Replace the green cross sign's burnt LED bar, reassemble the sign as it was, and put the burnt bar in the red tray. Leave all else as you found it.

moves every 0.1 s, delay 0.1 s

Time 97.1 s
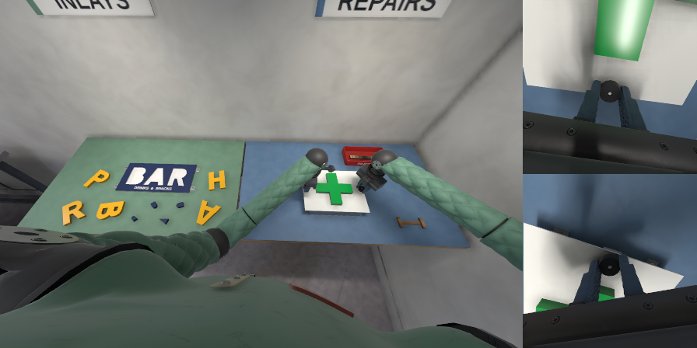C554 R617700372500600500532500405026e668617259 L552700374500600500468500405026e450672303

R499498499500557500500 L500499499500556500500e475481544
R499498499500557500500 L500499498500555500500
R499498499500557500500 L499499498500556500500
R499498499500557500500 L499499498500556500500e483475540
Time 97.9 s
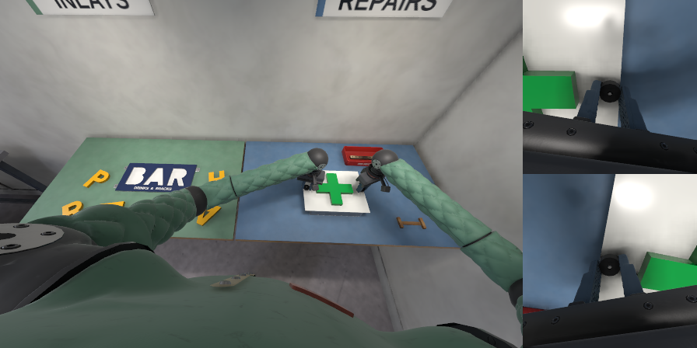C554 R617700372500600500401500483026e659632252 L552700374500600500411500546026e431653335

R498498498500559500500 L499499498500559500500
R498498498500559500500 L499499498500559500500e498470532
R498498498500559500500 L499499498500558500500
R497498498500558500500 L499499498500557500500
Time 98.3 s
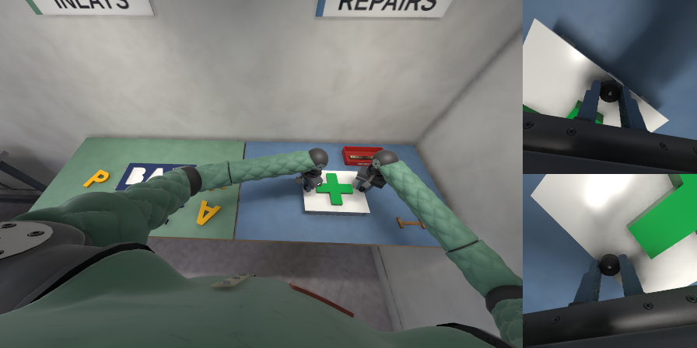C554 R617700372500600500425500566026e650643249 L552700374500600500480500598026e428640348

R497498498500559500500 L499499498500559500500
R497498498500558501500 L499499498500559500500
R497498498500559501500e464528502 L499499499500559500500
R497498499500559501500 L499499499500559500500
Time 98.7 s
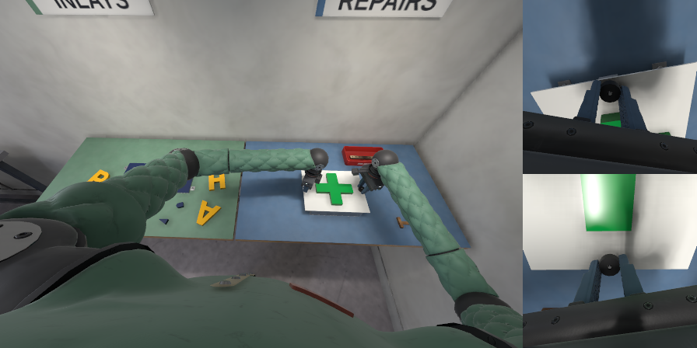C554 R618700371500600500504500600026e637655246 L552700374500600500564500577026e427628358

R497498499501555501500 L499499499500555500500e506482513
R497498499501548500500 L499499499500548500500
R497498499500538500500 L499499499500537500500
R497498499500526500511e479511508 L499499499500525500511
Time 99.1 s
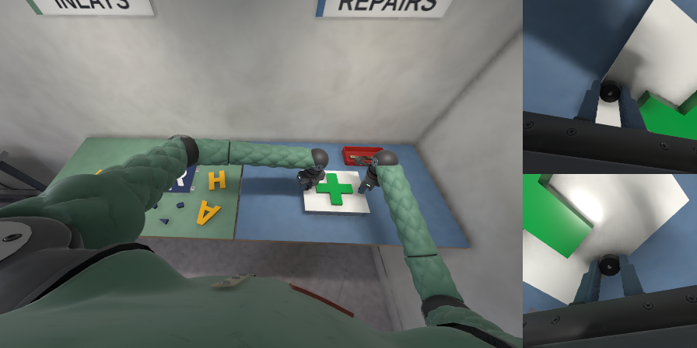C554 R618700371500600500569500572026e622665246 L552700374500600500599500516026e429621363

R497498499501515500500 L499499499500515500500
R498498499501506500500 L499499499500506500500
hold
hold
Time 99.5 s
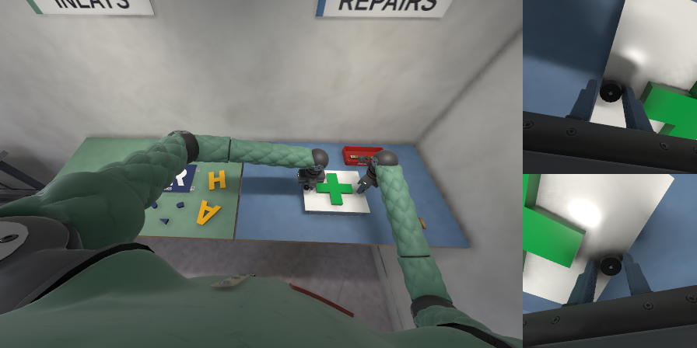C554 R618700372500600501579499562037e619666246 L552700374499600500600501502037e429619365

R499499500500487500500 L500498500500487500500
R499498500500466500500 L499498500501466500500
R500498499500451500500e538476506 L499498499501451500500
R499498499500444500500 L499499499500444499500
